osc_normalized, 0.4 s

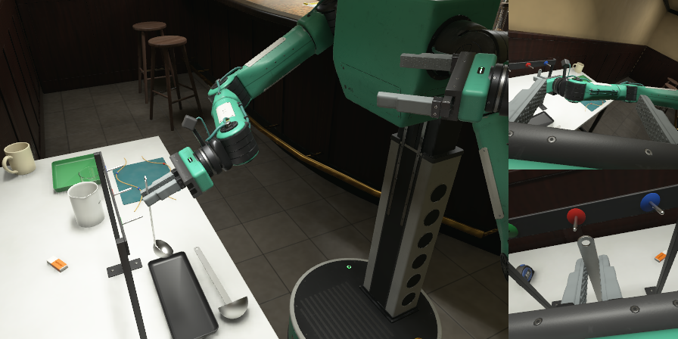R 738 88 294, 93 0 -36, -1 -100 -1, 15. L 381 333 554, 55 -83 -7, -81 -55 22, 110. Camera 820 765 749, -36 -77 -52, -90 43 -1

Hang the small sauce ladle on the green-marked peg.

[0.046, 0.483, -0.012, 0.000, 0.000, 0.000, 0.99, 0.000, -0.003, 0.000, 0.000, 0.000, 0.000, -1.00]
